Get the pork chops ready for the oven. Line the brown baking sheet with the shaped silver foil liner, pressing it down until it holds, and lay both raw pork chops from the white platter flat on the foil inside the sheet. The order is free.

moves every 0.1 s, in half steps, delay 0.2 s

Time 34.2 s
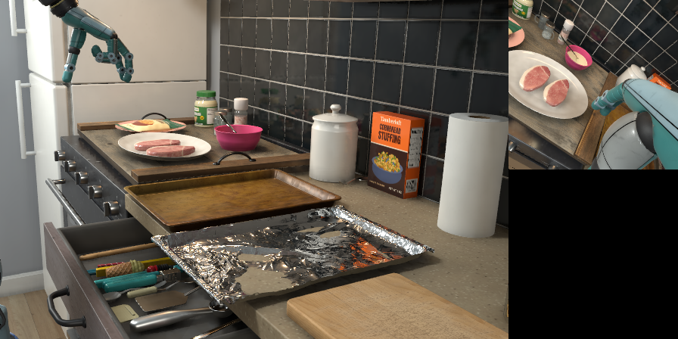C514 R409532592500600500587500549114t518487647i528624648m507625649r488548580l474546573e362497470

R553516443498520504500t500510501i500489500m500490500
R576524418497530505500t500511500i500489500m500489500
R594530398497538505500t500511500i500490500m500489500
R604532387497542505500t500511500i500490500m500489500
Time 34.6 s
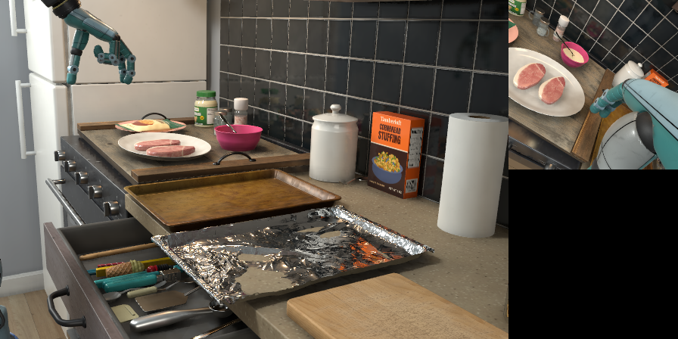C514 R412533589499600500589501545104t518494648i528614650m507618649r488548579l475546571e360497468

R609534381497544505500t500511500i500489500m500489500
R612534378497544505500t500511500i500489500m500489500
R613534376497546505500t500511500i500489500m500489500
R613536376497546505500t500510500i500489500m500489500
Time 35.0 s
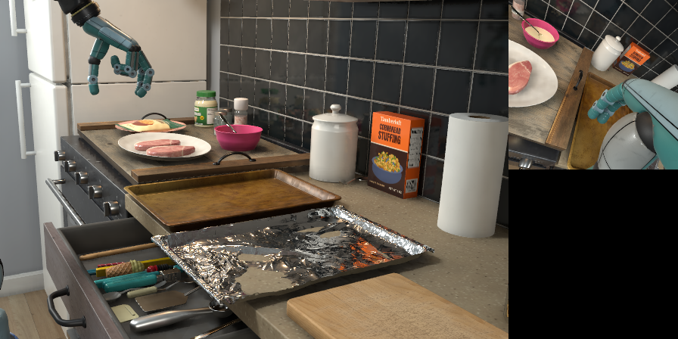C514 R425537575495600500596504528081t518506648i528603649m507606649r488548579l475546571e353499466

R613536376496546505500t500510500i500489500m500489500
R611536376497544505500t500509500i500489500m500489500
R611536376497544505500t500510500i500489500m500489500
R611536376497544505500t500510500i500494500m500489500
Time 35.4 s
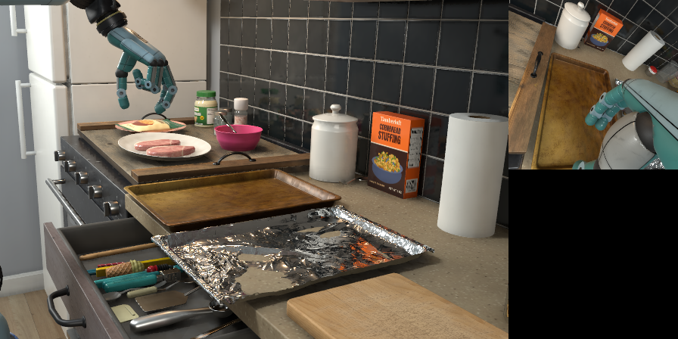C514 R443542556491600501600509504054t518519648i528589649m507592649r488548579l475546571e346499470

R613536376497546505500t500511500i500494500m500495500
R613536376497546505500t500504500m500495500
R613538376499546506500t500504500
R611538376500546504500t500503499i500498499m500497499l500500499
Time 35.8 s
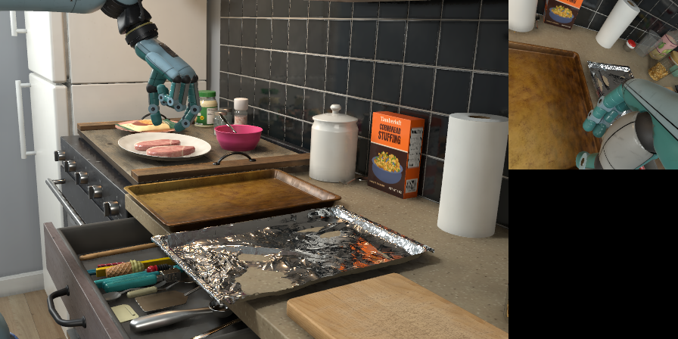C514 R460548537487599504597513481030t518530648i528578649m507578649r488548579l475546571e346498480

R611536377500544504500t500509498i500496499m500495499r500500497l500500497
R607534380500542504500t500501500i500500499m500499500r501500500l500500499
R596530395500538504500i500501500m500501500r500500501l500500501
R578526415501530503500t500497501
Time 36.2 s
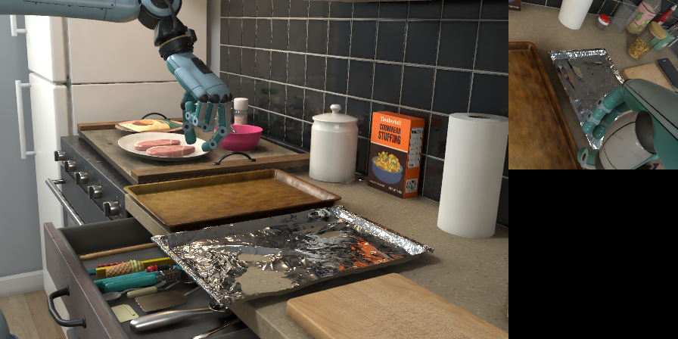C514 R477553518485598508589517458020t518536648i528574649m507575649r488548578l475546571e356496489

R551518442499522502500i500501501m500501500
R529510467
hold
hold
